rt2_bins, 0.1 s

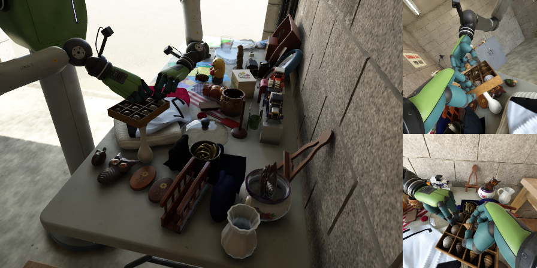R 517 -18 244, -8 54 -84, 99 14 -1, 8, tips 17 28 106, 19 59 107, 6 43 70, -10 41 62, -22 39 56. L 527 52 207, -2 -52 -85, -11 85 -52, 0, tips 15 -40 124, 25 -55 126, 7 -55 125, -10 -43 55, -22 -42 51. Camera 1095 -555 671, -44 68 -59, 82 57 4

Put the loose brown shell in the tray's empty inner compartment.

0 127 129 125 128 128 128 240 128 128 128 128 128 128 128 128 128 128 128 128 128 128 128 128 128 128 128 128 128 255 128 128 128 128 128 128 128 128 128 128 128 128 128 128 128
